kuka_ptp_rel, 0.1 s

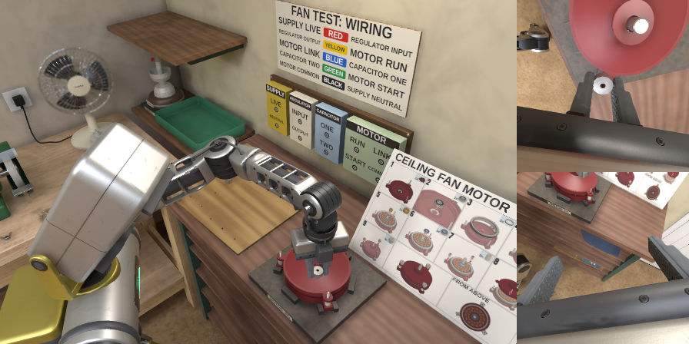R joints 102 114 -49 144 -52 69 -26, 269 -259 263, 66 46 -59, 74 -52 42, 110. L joints 106 8 -92 71 -75 96 150, 481 -2 135, -1 0 -100, 100 -6 -1, 23. Torso joints 358. Base. Camera 267 -515 831, 15 78 -60, 97 -24 -7

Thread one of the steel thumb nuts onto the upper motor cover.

L: PTP_REL {A1 -0.56, A2 -2.30, A3 -0.34, A4 -2.94, A5 -0.39, A6 -0.39, A7 -0.52}
L: GRIP(0.4)
